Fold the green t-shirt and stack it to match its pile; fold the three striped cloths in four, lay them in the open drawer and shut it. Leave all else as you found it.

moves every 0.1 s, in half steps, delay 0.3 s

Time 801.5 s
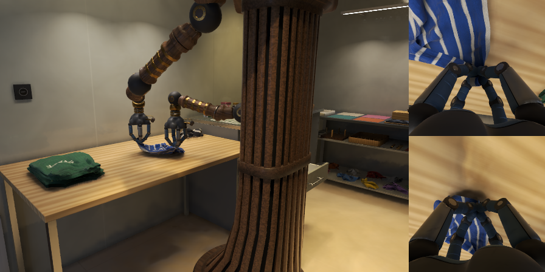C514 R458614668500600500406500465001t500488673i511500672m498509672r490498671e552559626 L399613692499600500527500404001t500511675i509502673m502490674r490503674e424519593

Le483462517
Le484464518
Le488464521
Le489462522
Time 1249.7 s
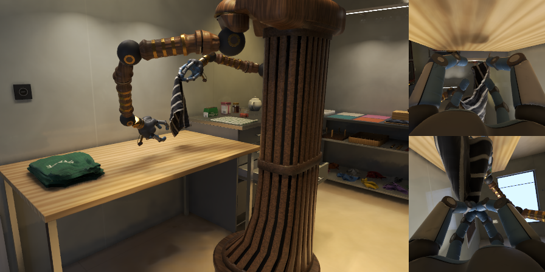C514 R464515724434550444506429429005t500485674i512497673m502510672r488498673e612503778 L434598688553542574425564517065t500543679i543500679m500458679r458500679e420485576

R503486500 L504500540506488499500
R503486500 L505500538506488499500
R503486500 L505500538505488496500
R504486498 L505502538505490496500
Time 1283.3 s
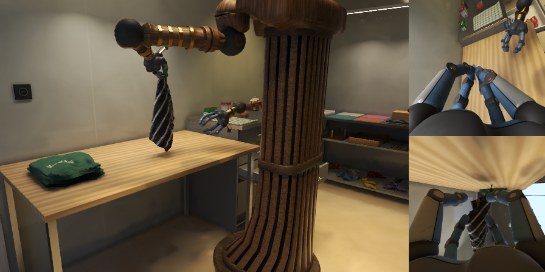C514 R501597718414544473492437423066t500457679i543500679m500543679r457500679e663545741 L441510691534556575594486468000t500506682i514497676m505489683r491497681e430470535

L504498498502500501500
hold
hold
hold
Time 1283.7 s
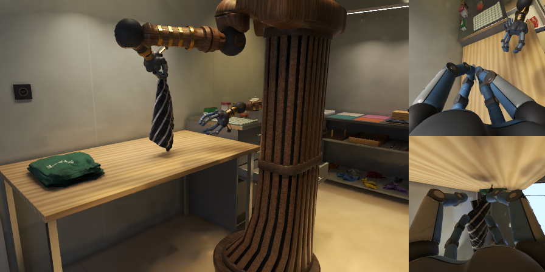C514 R501597718414544473492437423066t500457679i543500679m500543679r457500679e663545741 L441510691534556575594485468000t500506682i514497676m505489683r491497681e430470535

hold
hold
hold
hold
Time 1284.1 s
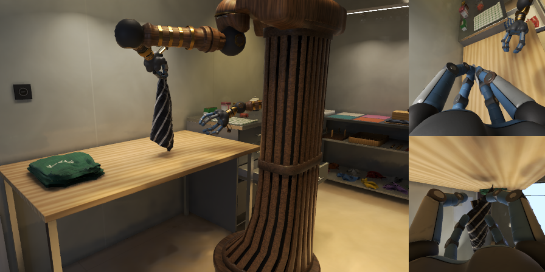C514 R501597718414544473492437423066t500457679i543500679m500543679r457500679e663545741 L441510691534556576594486468000t500506682i514498676m505489683r491497681e430471534

hold
hold
hold
hold
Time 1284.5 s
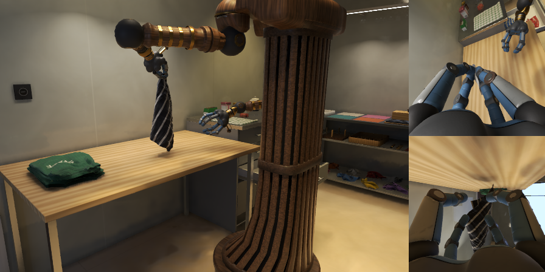C514 R501597718414544473492437423066t500457679i543500679m500543679r457500679e663545741 L441510691534556576594486468000t500506682i514498676m505489683r491497681e430471534

hold
hold
L506498495500508500500
L510498490500518500500
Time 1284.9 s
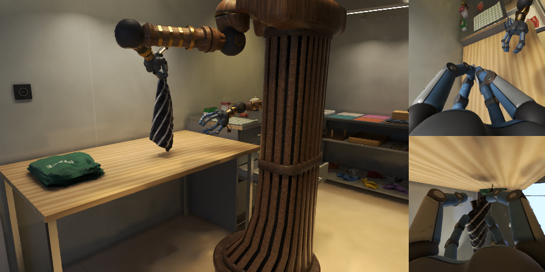C514 R501597718414544473492437423066t500457679i543500679m500543679r457500679e663545741 L441510691534556576594486468000t500506682i514498676m505489683r491497681e430471534

L513498489500522500500
L513498489500520500500
L513498489500520500500
L514498490499522502500
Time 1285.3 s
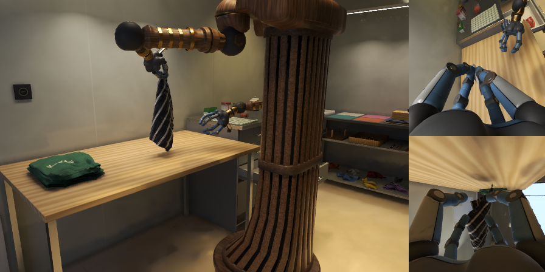C514 R501597718414544473492437423066t500457679i543500679m500543679r457500679e663545741 L442510690539556573591486462000t500506682i514497676m505489683r491497681e430474535

L514500490499522502500
L511498491500520500500
L513498489500520500500e491506523
L513498489500522500500
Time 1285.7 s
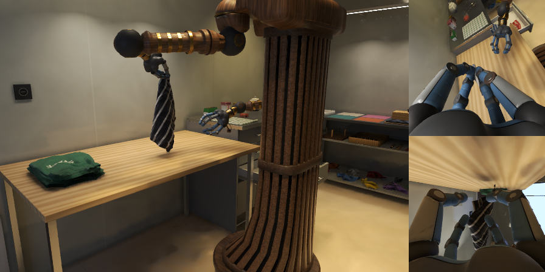C514 R501597718414544473492437423066t500457679i543500679m500543679r457500679e663545741 L444510687550556566584486448000t500506682i514497676m505489683r491496681e428479539

L513498489500522500500
L514498490500520500500
L514500490500520500500
L511498491500520500500
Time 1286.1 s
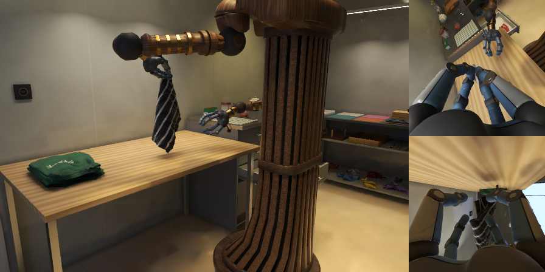C514 R501597718414544473492437423066t500457679i543500679m500543679r457500679e663545741 L447510685560556557575486435000t500506682i514497676m505489683r491496681e427482543

L509498494499512502500
L504498498499504502500
L504498498
hold
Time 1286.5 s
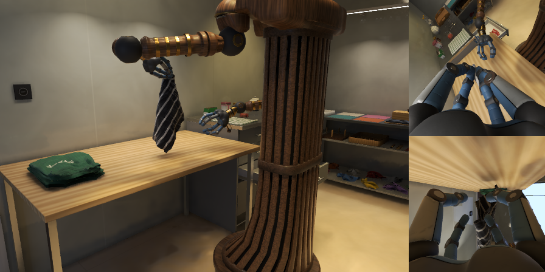C514 R501597718414544473492437423066t500457679i543500679m500543679r457500679e663545741 L449510683568555548564486424000t500506681i514497676m505489683r491496681e425484548

hold
hold
hold
hold
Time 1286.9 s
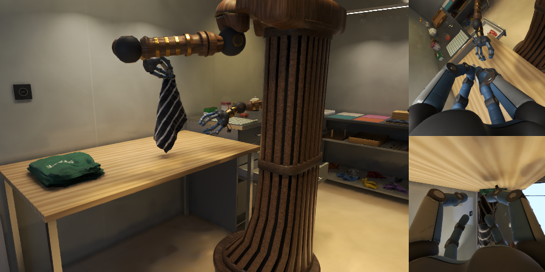C514 R501597718414544473492437423066t500457679i543500679m500543679r457500679e663545741 L450510682569556546563486423000t500506681i514497676m505489683r491496681e425483549

hold
hold
hold
hold
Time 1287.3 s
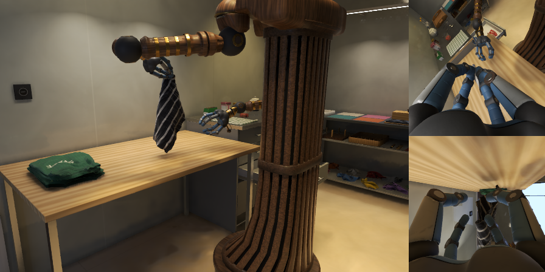C514 R501597718414544473492437423066t500457679i543500679m500543679r457500679e663545741 L450510682569556546563486423000t500506681i514497676m505489683r491496681e425483549

hold
hold
hold
hold
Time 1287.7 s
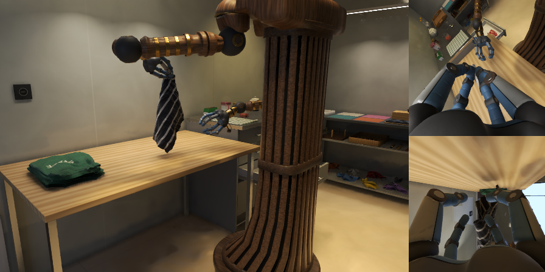C514 R501597718414544473492437423066t500457679i543500679m500543679r457500679e663545741 L450510682569556546563486423000t500506681i514497676m505489683r491496681e425483549

hold
hold
hold
hold
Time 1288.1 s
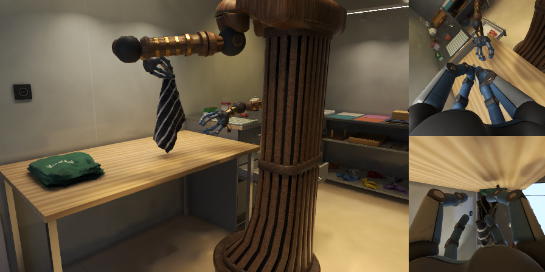C514 R501597718414544473492437423066t500457679i543500679m500543679r457500679e663545741 L450510682569556546563486423000t500506681i514497676m505489683r491496681e425483549

hold
hold
hold
hold
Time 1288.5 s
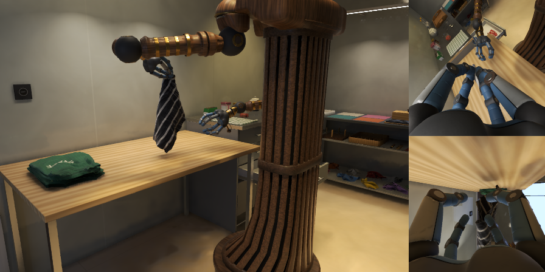C514 R501597718414544473492437423066t500457679i543500679m500543679r457500679e663545741 L450510682569556546563486423000t500506681i514497676m505489683r491496681e425483549

hold
R479500502500488500500e464494531
R455500505499476502500e427488554
R442500506499470502500e414494552
R442500506499470502500
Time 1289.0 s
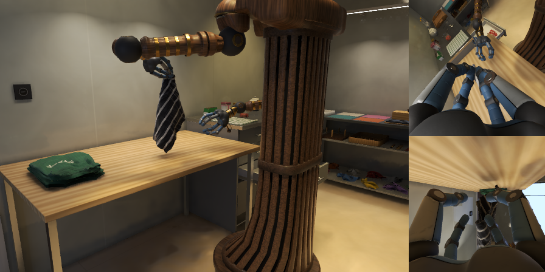C514 R500597718415544472493437423066t500457679i543500679m500543679r457500679e663545741 L450510682569556546563486423000t500506681i514497676m505489683r491496681e425483549

R444496502499472502500
R444496502499472502500
R446498503499470502500
R445498505499472502500e398504516
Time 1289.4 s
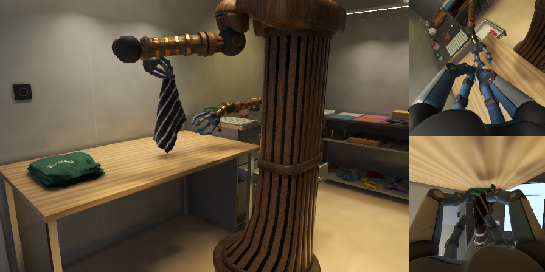C514 R487597719423543453511436424066t500457679i543500679m500543679r457500679e646545750 L450510683569556546563486423000t500506681i514497676m505489683r491496681e425483549

R443498504500472503500e394494518
R446500503500474503500e395492514
R466498503499484502500
hold
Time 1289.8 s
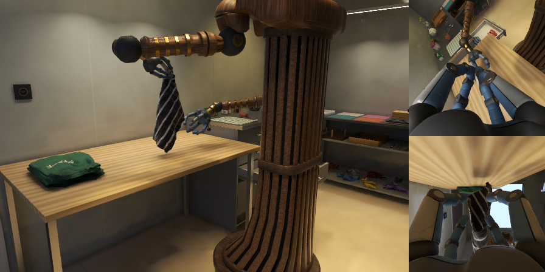C514 R475597719435541436529435429066t500457679i543500679m500543679r457500679e626547753 L450510682569556546563486423000t500506681i514497676m505489683r491496681e425483549

hold
hold
hold
hold
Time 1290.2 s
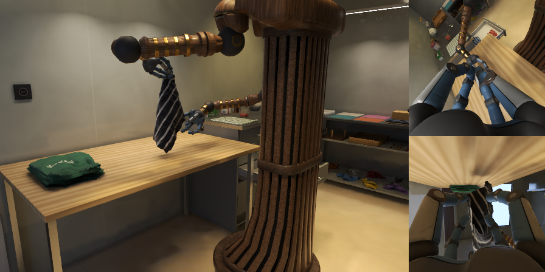C514 R469597719442540429537435433066t500457679i543500679m500543679r457500679e611546755 L449510682569556546563486423000t500506681i514497676m505489683r491496681e425483548

hold
R501500498
R503500500
hold
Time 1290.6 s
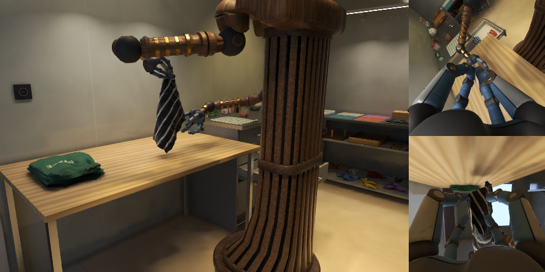C514 R469597719442540429537435433066t500457679i543500679m500543679r457500679e611546755 L450510682569556546563486423000t500506681i514497676m505489683r491496681e425483548

hold
hold
hold
hold
hold
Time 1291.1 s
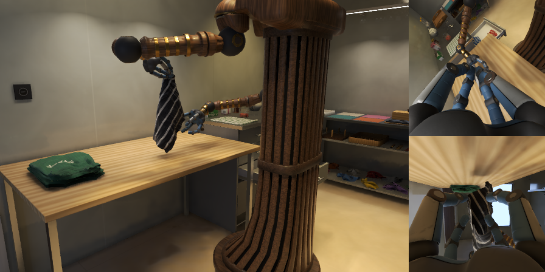C514 R469597719442540429536435433066t500457679i543500679m500543679r457500679e611546755 L450510682569556546563486423000t500506681i514497676m505489683r491496681e425483548

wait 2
R490494490498504503500t500501500i499500500m500499500r501500500
R477492481493510507500t500502500m500498500
R472492478491512509500t500503499i495500499m500495499r505500499
R472490478494514508500t500502500i498500500m500498500r502500500e495524477
R472490478493514507500t500503499i495500499m500496499r505500499e495522477
R473492479491512509500t500501501i500500501m500500501r500500501e492526473
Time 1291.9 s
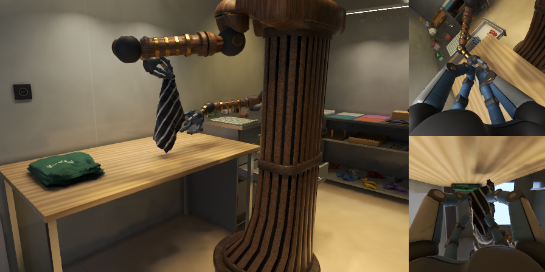C514 R466596717439537430536434434065t500458679i542500679m500542679r458500679e611549752 L450510682569556546563486423000t500506681i514497676m505489683r491496681e425483548

R473492479491512509500t500502499i496500499m500496499r504500499e493528468
R477492481491512509500t500499501i501500501m500501501r499500501e495526469
R486494488495508507500i501500500r499500500
hold
